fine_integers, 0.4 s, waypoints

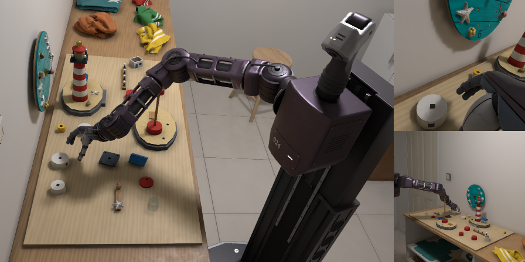R 585 -413 70, 49 7 -87, 12 -99 -1, 68, tips 12 -1 105, 20 80 105, 5 80 106, -8 34 56, -18 33 50. Base. Camera 812 558 1032, -44 -63 -64, -88 45 17
58499,-41322,7022,-29957,-1819,-7946,6834,1235,-107,10468,2016,7990,10515,516,7985,10551,-845,3388,5577,-1812,3297,5006,0,0,0

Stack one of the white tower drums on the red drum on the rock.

60209,-42481,6937,-30119,-1330,-8036,6830,1213,-63,10438,2009,7972,10491,515,7979,10555,-846,3386,5583,-1791,3300,5016,-10,8,-1
